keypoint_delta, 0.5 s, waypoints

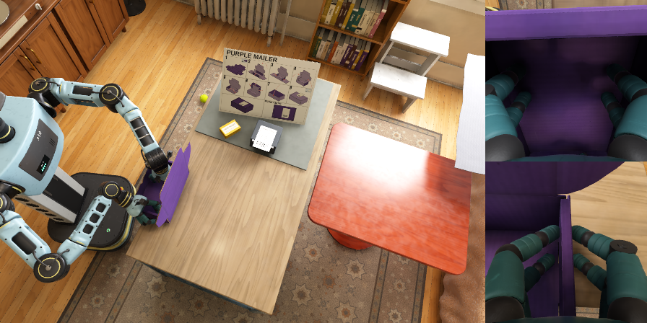R -276 1268 340, 72 63 -29, -29 -10 -95, 8, tips 19 -13 130, 19 11 130, -19 14 129, -19 -21 130. L -263 1293 510, 1 100 0, 95 -1 -31, 86, tips 19 51 131, 19 -51 131, -19 -51 131, -19 51 131. Base. Camera 2094, 4 90 43, 100 -5 0

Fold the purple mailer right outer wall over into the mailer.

R499514499507497508501494487t500494501i500507502m500504501r500504501 L501509499494500503503499499t500498500i500501500m500501500r500498500 B500500500
